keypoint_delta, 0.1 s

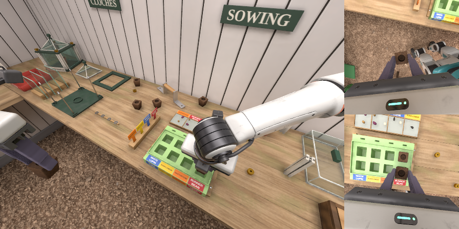R 110 452 202, 14 96 24, 87 0 -49, 43. L -330 327 150, 0 100 0, 98 0 -19, 43. Base. Head 0 46. Camera 560, 0 72 69, 100 0 0

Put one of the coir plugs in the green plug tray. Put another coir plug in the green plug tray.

R501504500504500498496500502 L500500500495500501505500499 B500500500
